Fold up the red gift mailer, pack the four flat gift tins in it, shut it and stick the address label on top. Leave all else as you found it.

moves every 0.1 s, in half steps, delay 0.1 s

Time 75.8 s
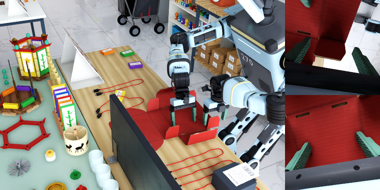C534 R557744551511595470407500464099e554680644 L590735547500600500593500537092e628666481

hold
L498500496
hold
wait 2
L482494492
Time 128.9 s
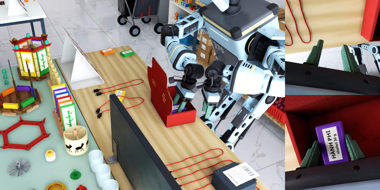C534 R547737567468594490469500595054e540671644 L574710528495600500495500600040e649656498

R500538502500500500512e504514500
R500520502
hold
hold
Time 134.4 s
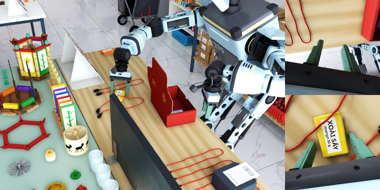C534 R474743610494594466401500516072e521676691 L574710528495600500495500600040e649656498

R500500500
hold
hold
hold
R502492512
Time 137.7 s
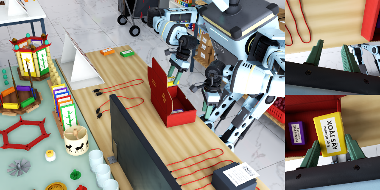C534 R545714596469594486458499591054e524657671 L574710528495600500495500600040e649656498

R532500400498512500500e546504401
R532500400498512500500e554504403
R529504406498512500500e555506413
R515532424498510500500
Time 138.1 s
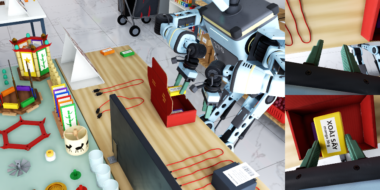C534 R552715575468594489467499594054e535658650 L574710528495600500495500600040e649656498

R497558448
R490546476
R494518494
hold
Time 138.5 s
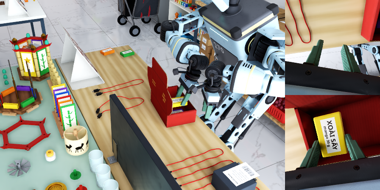C534 R551723568468594489469500595054e539663645 L574710528495600500495500600040e649656498

R500500502500502500500
hold
hold
R498526500
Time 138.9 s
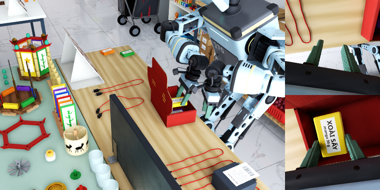C534 R551723568468594490470500595054e539663645 L574710528495600500495500600040e649656498

R498552500
R500554500
R500542500e504516498
R500534500
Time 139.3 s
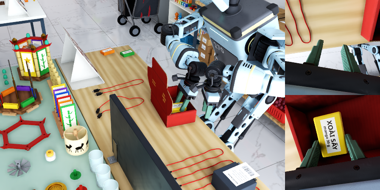C534 R551733568468594490470500595054e540669644 L574710528495600500495500600040e649656498

R500528500500500500512
R500516500
hold
hold
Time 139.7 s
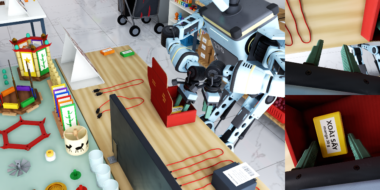C534 R551737568468594490470500595066e540671644 L574710528495600500495500600040e649656498

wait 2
R508462502
R514422504
R518404506e494446500
R516412512e492448506
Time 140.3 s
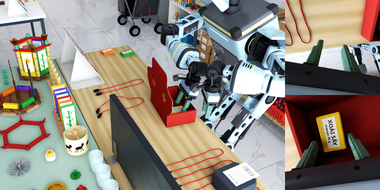C534 R553726568468594489470500595066e539664644 L574710528495600500495500600040e649656498

R497442544500498500500e471466534
R477476580500496500504e449484567
R464492599e443492585
R464494601502498500500e449494589
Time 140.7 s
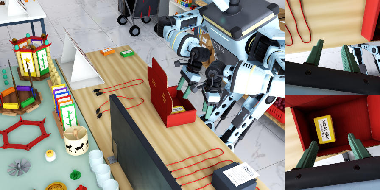C534 R551716580467594489468500595070e530658657 L574710528495600500495499600040e649655498

R466496599502496500500e455494593
R466496597500496500504e460494597
R464496599e466494601
R464496601502498500500e472494606
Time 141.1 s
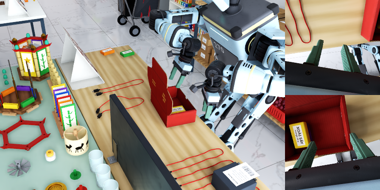C534 R544714602467594488466501594074e521657678 L574710528495600500495499600040e649655498

R466496599502496500500e480494608
R466494599502496500504e488494612
R466494599e496496616
R464496599502498498500e506498620
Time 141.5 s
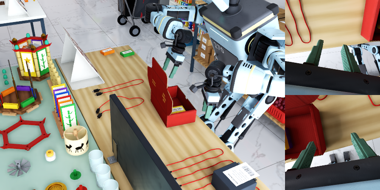C534 R536713624468594487463500593078e519656703 L574710528494600500495499600040e649656498

R464496597500496498500e518498620
R462496597500496500505e528498622
R460498597502496500500e536500625
R458500595502496500500e546502617
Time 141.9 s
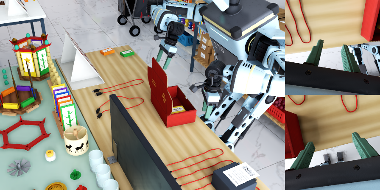C534 R528712645468594486461500592083e525656730 L574710528494600500495499600040e649656498

R459500593500496500500e558506617
R456500595500494500504e568506609
R456502595e572506599
R456502595502496500500e577508591
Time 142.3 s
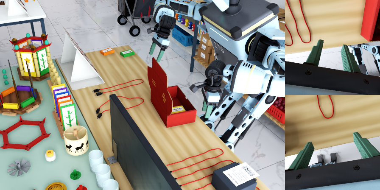C534 R519712666469594485457500590087e539657754 L574710528495600500495499600040e649656498

R457500593500494500500e579508577
R457502593500494500504e577506567
R457502593500494500500
R457500593500494500500
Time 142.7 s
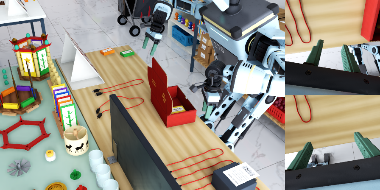C534 R510712686470594484453500589091e556659769 L574710528495600500495499600040e649656498

R456502595502496500500
R457502593502496500504
R456500595500494500500
R456500595500494500505
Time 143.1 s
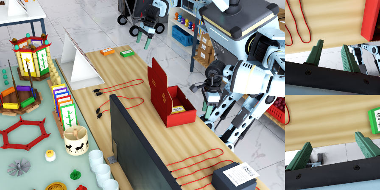C534 R500713707471594483450500587095e568659775 L574710528495600500495499600040e649656498

R456502595500494502500
R457502593500494502500
R459508591502494500500
R461518585502496500500
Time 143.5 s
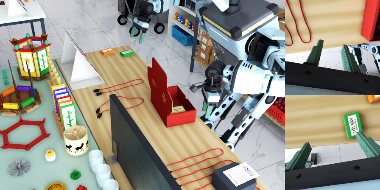C534 R491713728471594481446500584100e573659777 L574710528495600500495499600040e649656498

R473550558
R488578528500498500500
R496558508
hold
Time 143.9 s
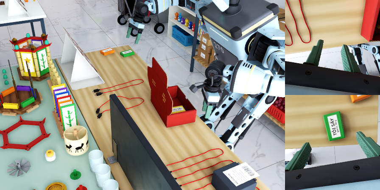C534 R486725738472594481444501583100e572660777 L574710528495600500495500600040e649656498

hold
hold
hold
hold
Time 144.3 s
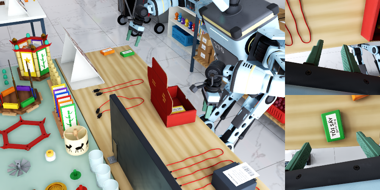C534 R486725738472594481445500583100e572660777 L574710528495600500495500600040e649656498

R480526490500500500488
R464550481500500500479
R462560479
R470554486502500500489
